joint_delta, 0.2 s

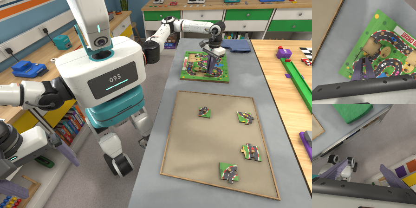R joints -7 126 28 115 130 -89 36, 341 -319 195, 0 0 -100, 0 -100 0, 128. L joints 85 127 -80 112 -85 94 -112, 167 594 41, 0 0 -100, -99 14 0, 10. Torso joints 193. Base. Camera 670 -147 628, -60 37 -71, 59 80 -8

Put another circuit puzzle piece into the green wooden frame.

L499500498503500497508490 B500500500
